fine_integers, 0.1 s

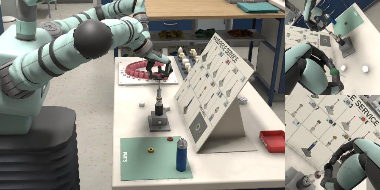R 499 -83 168, 4 8 -100, 100 0 4, 7, tips 15 25 91, 17 50 93, 6 37 53. L 455 129 185, 0 0 -100, -34 94 0, 4, tips 15 -27 90, 16 -48 92, 5 -38 54. Base. Camera 367 -1280 642, 6 91 -40, 100 -6 0
49875,-8296,16789,-21935,-22025,-1322,653,1478,2454,9099,1664,4995,9269,567,3738,5291,45504,12916,18470,-5437,30912,-49,352,1492,-2677,9012,1570,-4798,9153,543,-3781,5405,0,0,0

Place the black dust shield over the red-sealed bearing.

49869,-8267,15384,-21929,-22027,-1318,0,1562,3291,8689,1700,4085,8775,566,3751,5365,45523,12936,18457,-5438,30914,-58,0,1526,-2986,8908,1603,-4371,8922,542,-3734,5442,1,4,3
